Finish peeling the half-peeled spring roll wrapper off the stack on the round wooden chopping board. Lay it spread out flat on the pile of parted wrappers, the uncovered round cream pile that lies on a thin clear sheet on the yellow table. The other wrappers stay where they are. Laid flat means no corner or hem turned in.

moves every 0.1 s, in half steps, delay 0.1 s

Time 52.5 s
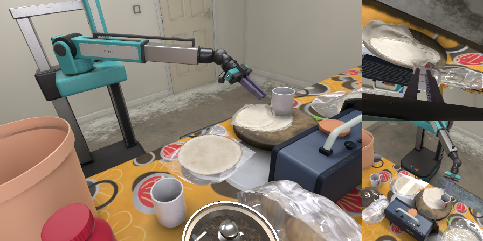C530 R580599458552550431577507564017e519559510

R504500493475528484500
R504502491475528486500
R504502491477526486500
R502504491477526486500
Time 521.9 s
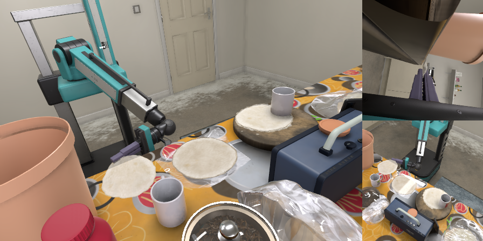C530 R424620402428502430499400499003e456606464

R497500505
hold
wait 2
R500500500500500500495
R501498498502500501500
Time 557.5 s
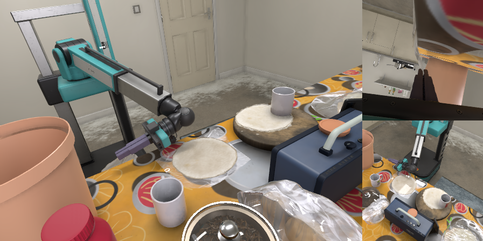C530 R435606391413519454549513414002e477585439

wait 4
R500498500
hold
R503500497
R507504494501500498500
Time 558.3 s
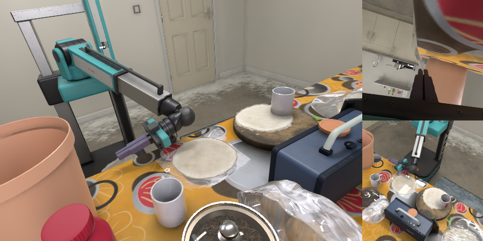C530 R435606391413519454549514414002e477585438

R508504492503500497500
R508504492503500497500
R508504492503500497500
R510504491
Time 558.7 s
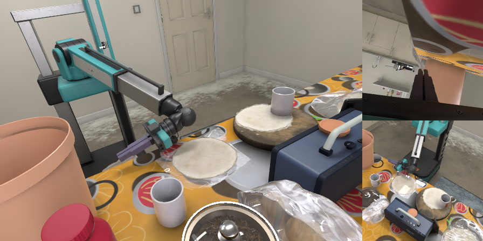C530 R437607390414521454549514414002e478585437

R510502491504500499500
R508502492503500497500
R508504492503500497500
R508504492
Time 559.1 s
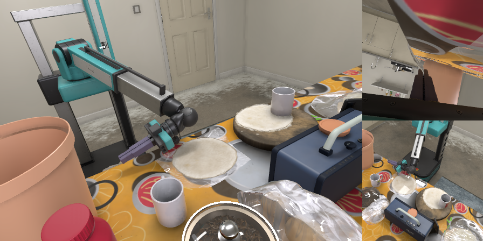C530 R438607388414524455549515414002e480584435

R508504492503500497500
R508502492
R508502492503500497500
R510504491
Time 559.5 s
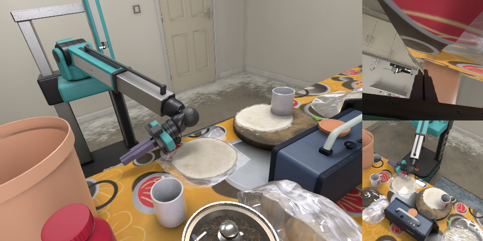C530 R440608386414526455550516415002e481583433

hold
hold
hold
hold
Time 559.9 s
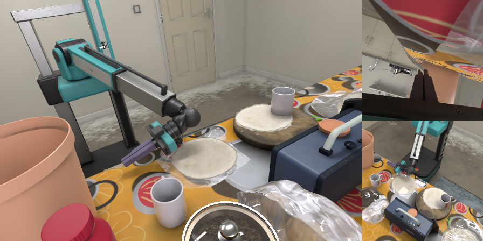C530 R441609385415527455550517415002e482583432

hold
R502500499500494500500
R502500501501488502500
R503500503499484502500
R505500503499484502500
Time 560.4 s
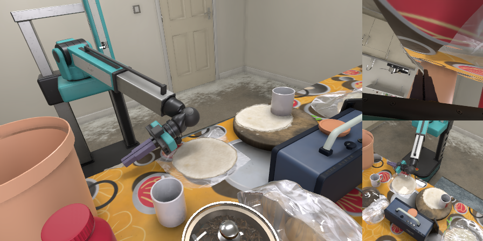C530 R441609385416527452553517417002e481583434

R502502501497484503500
R502502501499484502500
R502502501499484502500
R502500501499486502500
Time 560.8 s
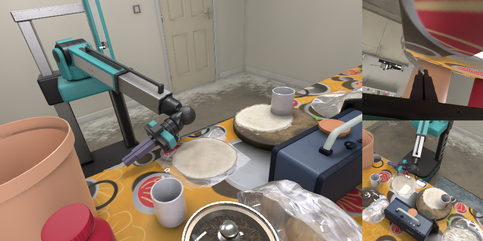C530 R442609386422524442562517423002e477585441

R502502501497486503500
R502500501497484503500
R501502504499484502500
R501502504499484502500
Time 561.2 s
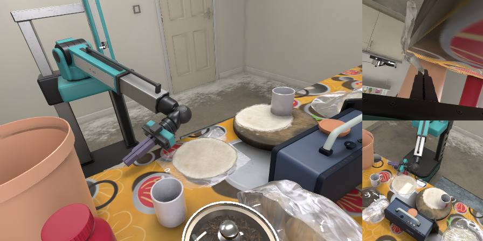C530 R442609386427522435569517429002e473586447

R502502501497484503500
R502500501497486503500
hold
R500500500500496500500
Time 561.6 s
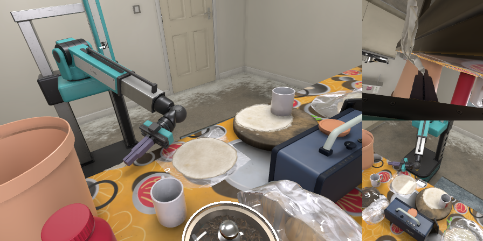C530 R442610386435520427576517437002e469588452

hold
R500500500
hold
hold
R501502496503508497500
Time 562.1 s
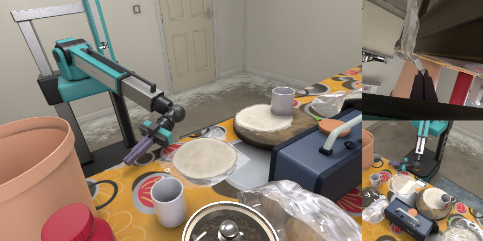C530 R443610387437519425578517439002e468588453

R500506492505514495500
R501508489506516492500
R502508491506516490500
R502508493506514490500
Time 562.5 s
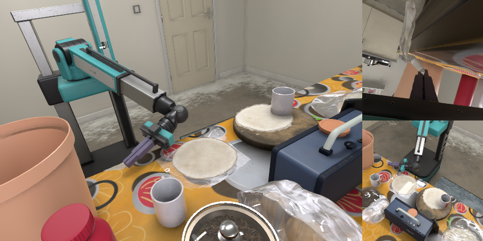C530 R443611386433522430574516435002e471587448

R500508494504512491500
R500506492504512491500
R500506494504510491500
R500508494504508491500
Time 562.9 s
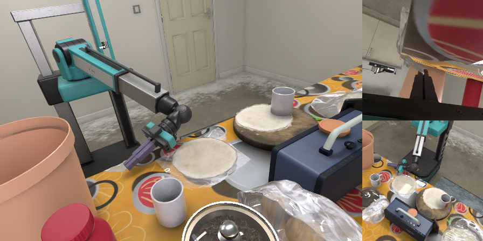C530 R443612384427530438567513427002e475584442

R501510496502508491500
R501508496502508491500
R501508496502508491500
R499508496502506491500
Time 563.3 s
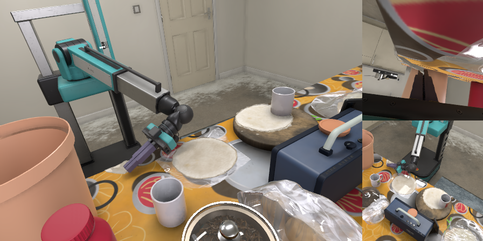C530 R443614383426536444563511423002e476582438

R499508496502504491500
hold
hold
hold
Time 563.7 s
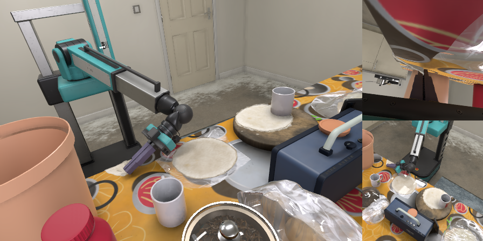C530 R442616383426541447561508421002e476581435

hold
R501500498500500500510
hold
hold
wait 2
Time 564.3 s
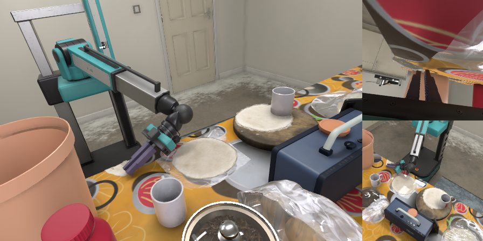C530 R442616382426541447561508421012e476581435

hold
R502500499
R503500495
R504500493
R504500493
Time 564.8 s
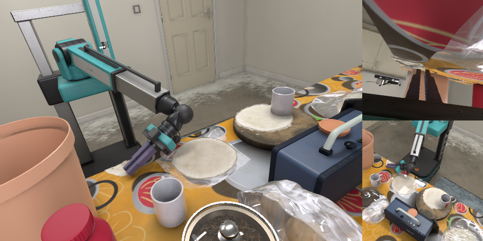C530 R443616382426541447561508421012e476581435

R506500492500500500503
R506500490
R506500490
R507498490
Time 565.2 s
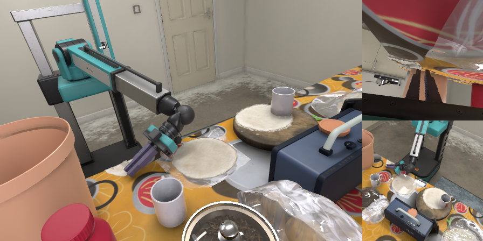C530 R444616380426541447561508421012e477581433

R507496490500500500504
R507496490
R506494492
R507490494499500498500
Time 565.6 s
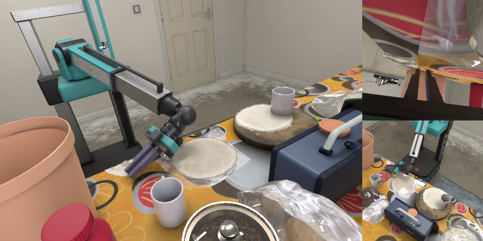C530 R445615378426541447561508421016e479580431

R505484496
R503478497499498496503
R503470497498498494504
R501464498498498494500
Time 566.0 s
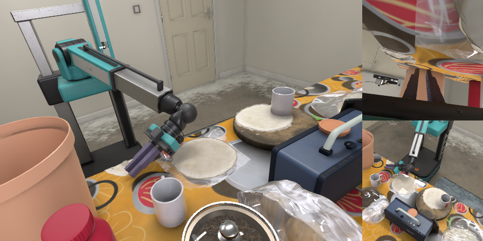C530 R446612377427542446561507421019e479577430

R502470499501498496500
R500484500
hold
hold
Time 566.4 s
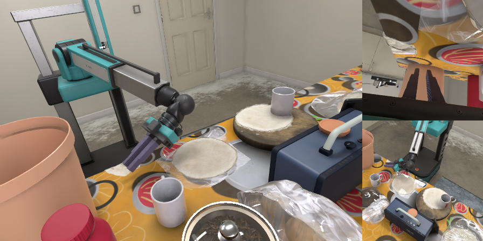C530 R447606377429544445563505422020e478571431

hold
R500498500
R501496502
R501496502
R501496502500500500503
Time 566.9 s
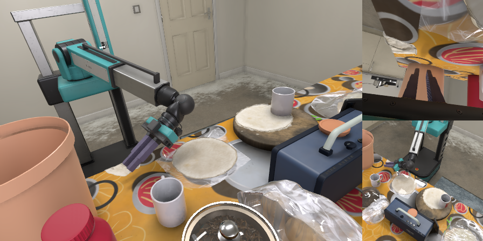C530 R447606377429544445563505422020e478570431

R501494502
R499494502500500500505
R499494502
R499494502499500498509
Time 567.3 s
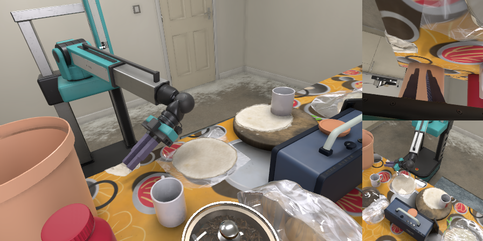C530 R447605377429544445563505422020e478570431

R499494504499502496500
R497494505498506492505
R497494505497510490500
R497494505499512488507
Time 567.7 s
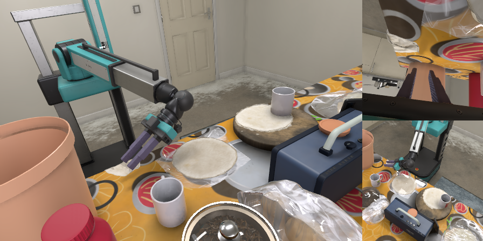C530 R446604378429546446561503421034e477568432

R498494507498514486500
R496496509497516482509
R496496509497518480500
R496496507497518480508
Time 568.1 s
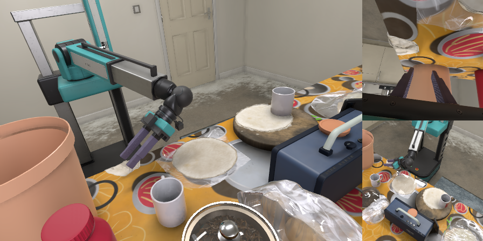C530 R446603380429552452553495415050e477563429

R494496508497520480500
R494498510496522478509
R497498511495522476500
R497498511495522476509
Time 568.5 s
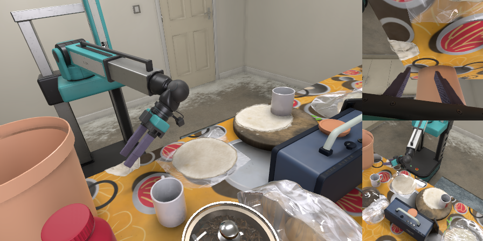C530 R445602381431561461539486409067e475557426

R496500509495524476500
R496500509497524474509
R496500509497524474500
R494500510494524472507
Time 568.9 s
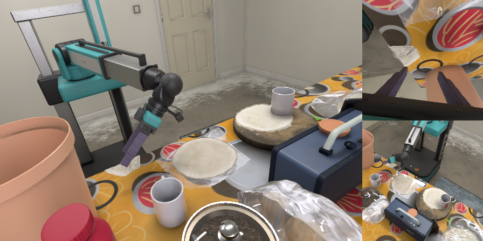C530 R444602384437572470520477405085e470550422

R496500509494526472500
R499500511496526472507
R498502509496526472500
R496502509494526472506
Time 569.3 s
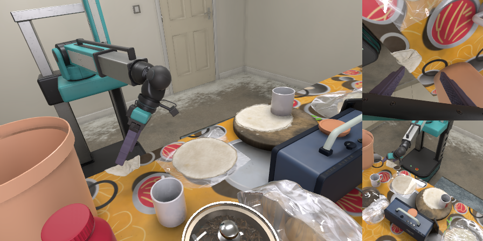C530 R444602385446581476500472404099e463544420

R498502509494526472500
R498502509494526472503
R498502509496524472500
R498500509497524474500
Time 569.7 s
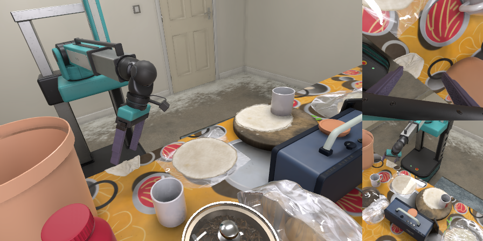C530 R443603388461591482473471408108e454539419

R498500507495524474500
R500502508495524474500
R498502509494524472500
R498502507495524474503
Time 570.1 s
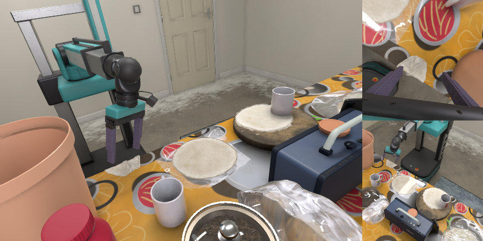C530 R443603389476596485453475416108e444536420

R498502507497522476500
R498502507497522476500
R498500507495522476500
R498500507496520478500
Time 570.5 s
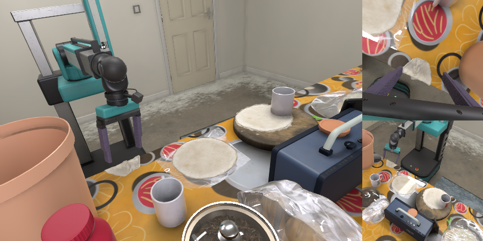C530 R442603391492598484435483426111e434535422

R497502505497518480500
R497502505497516482500
R497502505496514487500
R497500505496512487500
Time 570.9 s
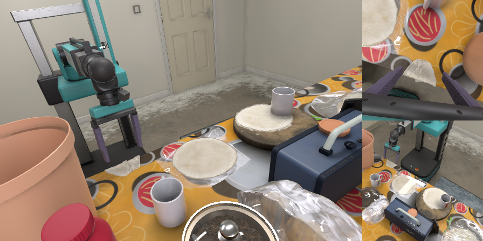C530 R442604392504598482424491436111e426535426

R499502504499510488500
R497502505499510490500
R499502504498508492500
R497500503498506492500
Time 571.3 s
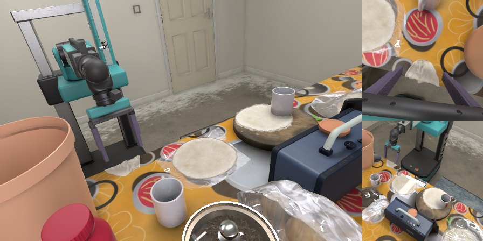C530 R441604393511597480418497443111e421536429

R498500501498504494500
hold
hold
hold
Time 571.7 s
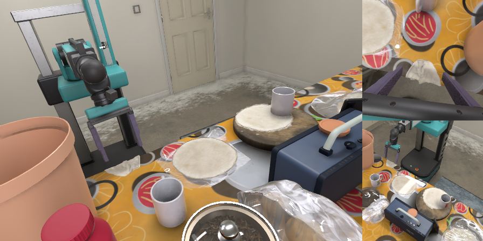C530 R441604394514597478416499445111e419537430

R499500502
R497500503499502498500
R497500503
R497500503
hold
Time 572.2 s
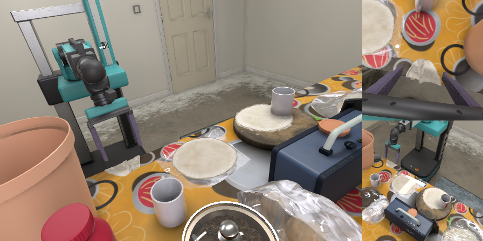C530 R441604394514596478416500446111e418537431

hold
hold
R500512506513504509464
R497524513525510516460
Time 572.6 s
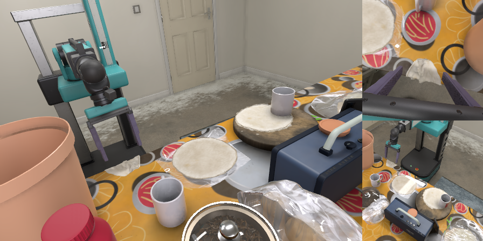C530 R440604395514597479416500446111e418537431

R497530513532512518460
R496530514530512517460
R496528509520508511460
R499528504
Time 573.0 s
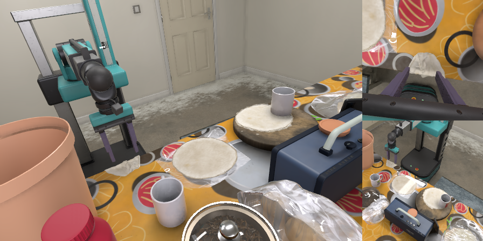C530 R440610397501600498412500453071e426540421

R501528502
R500528500500500500484
R500526500
R500520500
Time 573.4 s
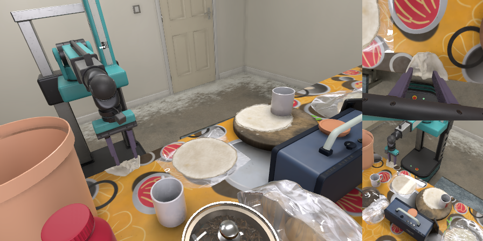C530 R440616398500600500411500454054e427545419

R500510500
hold
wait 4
R500504500
R500510500
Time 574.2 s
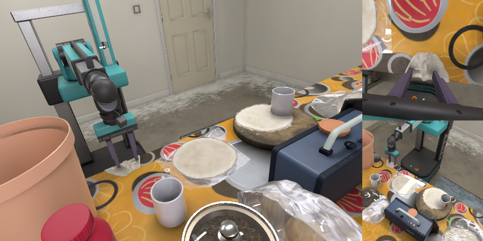C530 R440618398500600500411500454055e427547419

R500514500
R500514500
R500514500
R500518500
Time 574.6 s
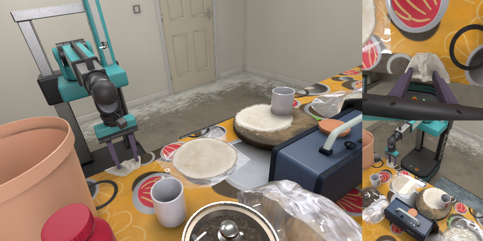C530 R440620398500600500411500454055e427548419

R500520500
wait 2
R500522500
hold
R502524499502500499506
R502526501
R505526503500500500512
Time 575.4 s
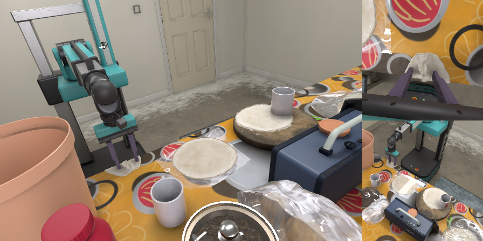C530 R440620398500600500411500454055e427548419

R504526501
R505526503502500499506
R507526502
R507526504502500499507
